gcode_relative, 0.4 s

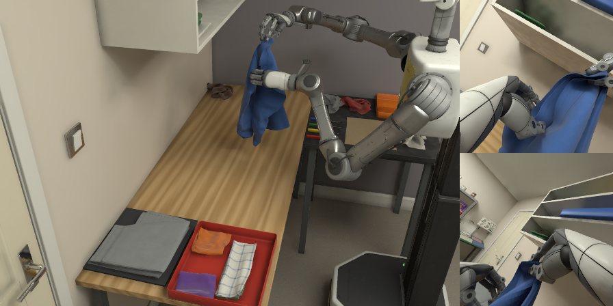R 666 -140 602, 39 66 -64, 33 55 76, 0, tips 17 42 134, 26 56 136, 2 53 135, -11 44 128. L 677 -91 471, 65 -71 -26, -76 -61 -24, 32, tips 15 -27 134, 25 -75 135, 6 -75 135, -11 -76 132. Base. Camera 378 1663 1195, 20 -83 -53, -97 -24 0

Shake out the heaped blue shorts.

T2 G91 G1 X0.0 Y0.0 Z0.0 A0.0 B0.0 C0.0 S32.4
